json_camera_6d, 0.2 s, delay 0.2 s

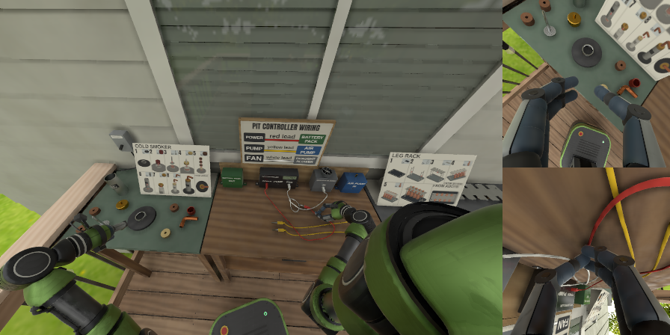R 355 242 881, -50 35 79, -32 78 -54, 0, tips 0 -3 143, 12 2 145, -12 1 145. L -490 230 603, -25 19 95, 81 -49 31, 23, tips 0 20 145, 12 -20 147, -12 -20 147. Base. Head -17 46. Camera 824, 0 -70 -72
{"right": {"position": [0.355, 0.242, 0.881], "rotation": [0.807, 0.522, 0.276, -0.316, 0.777, -0.544], "gripper": 0.000, "thumb": [0.000, -0.003, 0.143], "index": [0.012, 0.002, 0.145], "middle": [-0.012, 0.001, 0.145]}, "left": {"position": [-0.490, 0.230, 0.603], "rotation": [-0.527, -0.849, 0.033, 0.812, -0.492, 0.313], "gripper": 0.023, "thumb": [0.000, 0.020, 0.145], "index": [0.012, -0.020, 0.147], "middle": [-0.012, -0.020, 0.147]}, "base": [0.000, 0.000, 0.000], "head": [-0.302, 0.801]}

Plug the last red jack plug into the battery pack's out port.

{"right": {"position": [0.387, 0.246, 0.878], "rotation": [0.815, 0.494, 0.302, -0.272, 0.787, -0.555], "gripper": 0.000, "thumb": [0.000, 0.003, 0.141], "index": [0.012, -0.002, 0.143], "middle": [-0.012, -0.004, 0.143]}, "left": {"position": [-0.491, 0.230, 0.603], "rotation": [-0.528, -0.849, 0.033, 0.812, -0.493, 0.312], "gripper": 0.023, "thumb": [0.000, 0.021, 0.145], "index": [0.012, -0.020, 0.146], "middle": [-0.012, -0.020, 0.146]}, "base": [0.000, 0.000, 0.000], "head": [-0.301, 0.801]}
